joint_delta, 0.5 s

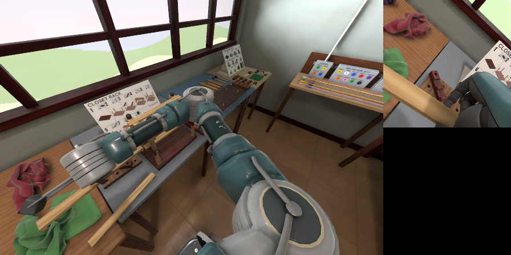R joints 86 30 -88 126 47 -88 85, 465 39 245, 5 2 -100, 98 18 5, 12, tips 15 31 124, 16 70 125, 7 45 63, -10 43 56, -22 42 50. Torso joints 727. Base. Camera 114 -58 672, 53 -48 -70, -67 -74 0

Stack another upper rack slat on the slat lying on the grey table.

R376514381485301595530488t501512496i501488497m500499500r500499500l500500500 T498 B500500500
